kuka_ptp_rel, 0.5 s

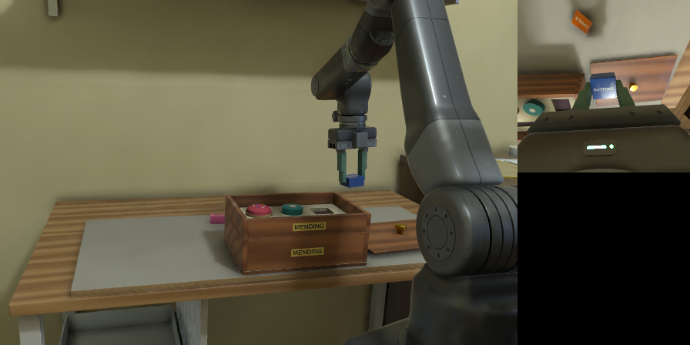R joints 18 42 72 -4 69 -5, 562 -242 154, -6 -4 -100, -19 -98 5, 43. Torso joints 453. Base. Camera -307 580 421, 82 -52 -22, -53 -85 4

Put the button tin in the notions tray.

PTP_REL {A1 -10.99, A2 -7.35, A3 12.70, A4 -0.98, A5 -2.83, A6 16.09}
GRIP(33.0)
